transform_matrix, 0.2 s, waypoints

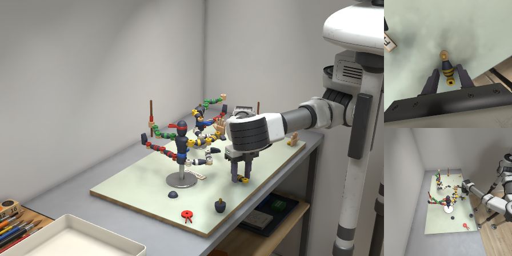R 541 64 38, -1 0 -100, -35 -94 0, 43. Base. Camera -317 1373 866, 59 -71 -38, -77 -64 1
matrix: 0.937 -0.349 -0.005 0.541 -0.349 -0.937 -0.003 0.064 -0.004 0.004 -1.000 0.038; gripper: 0.043
base: 0.000 0.000 0.000

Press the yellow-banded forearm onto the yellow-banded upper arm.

matrix: 0.936 -0.351 -0.002 0.541 -0.351 -0.936 -0.001 0.064 -0.002 0.001 -1.000 0.037; gripper: 0.003
